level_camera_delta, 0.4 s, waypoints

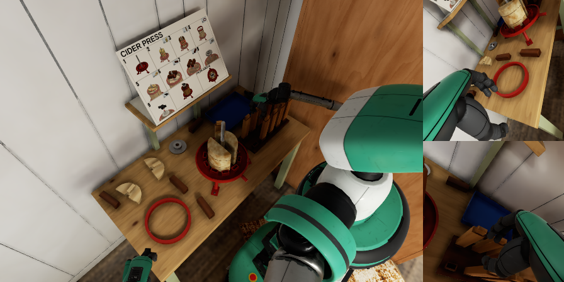R 207 920 855, 2 100 -1, -60 2 80, 31, tips 15 24 124, 23 69 125, 6 70 126, -10 40 66, -22 39 59. L -205 907 169, 0 99 12, -3 12 -99, 58, tips 15 -10 124, 24 -83 125, 6 -83 125, -10 -40 66, -21 -39 60. Base. Camera 1168, -1 80 60, 100 1 0

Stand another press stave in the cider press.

R558513521502483501501t500500500i500500500m500500500r500500500l500500500 L500500500500500500501t500500500i500500500m500500500r500500500l500500500 B500500500
